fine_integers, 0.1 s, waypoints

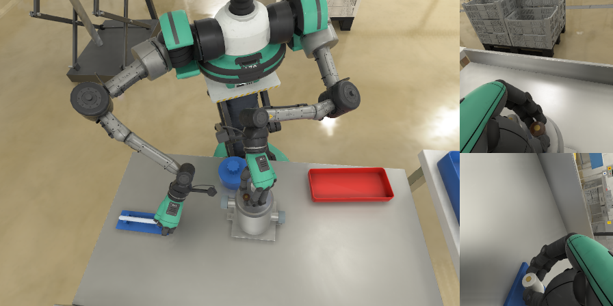R 441 -407 34, -19 -46 -87, 92 -39 0, 14, tips 15 33 123, 23 62 125, 8 63 124, -10 40 60, -21 40 54. L 508 -137 223, 14 -42 -90, -96 -29 -1, 12, tips 16 -34 123, 23 -60 124, 5 -62 124, -10 -40 58, -21 -40 53. Base. Camera 775 -201 870, -55 8 -83, 26 96 -8
44101,-40700,3397,23275,15388,-6126,1412,1546,3321,12346,2341,6205,12495,836,6260,12414,-971,3996,5970,-2112,3970,5422,50796,-13745,22292,22711,-16817,5380,1224,1606,-3397,12345,2306,-6035,12420,496,-6207,12437,-961,-4046,5786,-2136,-4011,5263,0,0,0

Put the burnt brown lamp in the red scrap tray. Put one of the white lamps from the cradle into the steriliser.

44120,-40648,3465,23276,15394,-6123,0,1846,6221,11047,2100,4487,11916,565,4777,11748,-971,4096,5670,-2124,4089,5149,50854,-13677,22258,22728,-16691,5492,0,1710,-6186,11147,2188,-4923,12019,496,-4707,11737,-968,-4078,5722,-2102,-4029,5261,41,10,0
